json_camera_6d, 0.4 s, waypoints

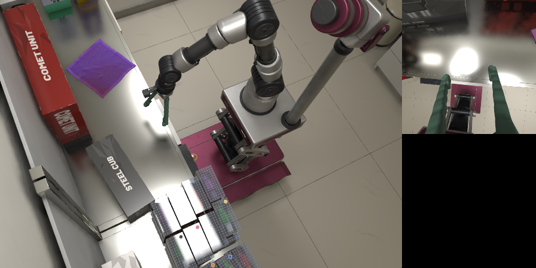R -179 -81 1501, -28 54 80, -68 -70 24, 96. Camera 1837, 10 -39 -91
{"arm": {"position": [-0.179, -0.081, 1.501], "rotation": [-0.682, 0.473, -0.558, -0.677, -0.698, 0.235], "gripper": 0.096}}

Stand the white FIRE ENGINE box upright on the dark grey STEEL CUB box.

{"arm": {"position": [-0.169, -0.072, 1.498], "rotation": [-0.698, 0.454, -0.555, -0.658, -0.711, 0.246], "gripper": 0.096}}
